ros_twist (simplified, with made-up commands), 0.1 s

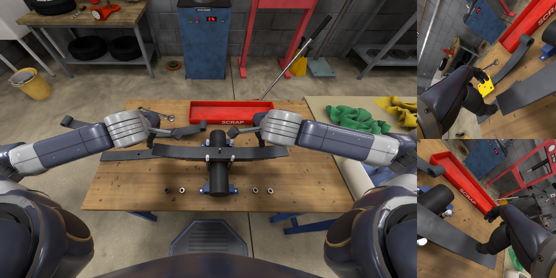R 427 -182 183, 3 -22 -98, 100 0 4, 65, tips 15 7 124, 24 87 125, 6 87 126, -10 40 66, -21 39 59. L 424 199 185, 4 22 -97, -100 2 -4, 64, tips 15 -7 124, 24 -87 126, 6 -86 125, -10 -40 66, -21 -39 60. Base. Head 0 56. Camera 105 0 644, 56 0 -83, 0 -100 0

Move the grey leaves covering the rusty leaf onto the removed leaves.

right_twist: {linear: {x: -0.111, y: -0.114, z: -0.046}, angular: {x: 0.00, y: 0.00, z: 0.00}}
right_gripper: {position: 0.065}
right_thumb: {thumb_x: 0.000, thumb_y: 0.000, thumb_z: 0.000}
right_index: {index_x: 0.000, index_y: 0.000, index_z: 0.000}
right_middle: {middle_x: 0.000, middle_y: 0.000, middle_z: 0.000}
right_ring: {ring_x: 0.000, ring_y: 0.000, ring_z: 0.000}
right_little: {little_x: 0.000, little_y: 0.000, little_z: 0.000}
left_twist: {linear: {x: -0.099, y: -0.156, z: -0.047}, angular: {x: -0.11, y: 0.04, z: -0.03}}
left_gripper: {position: 0.065}
left_thumb: {thumb_x: 0.000, thumb_y: 0.000, thumb_z: 0.000}
left_index: {index_x: 0.000, index_y: 0.000, index_z: 0.000}
left_middle: {middle_x: 0.000, middle_y: 0.000, middle_z: 0.000}
left_ring: {ring_x: 0.000, ring_y: 0.000, ring_z: 0.000}
left_little: {little_x: 0.000, little_y: 0.000, little_z: 0.000}
cmd_vel: {linear: {x: 0.000, y: 0.000}, angular: {z: 0.00}}
head: {pan: 0.00, tilt: 0.00}
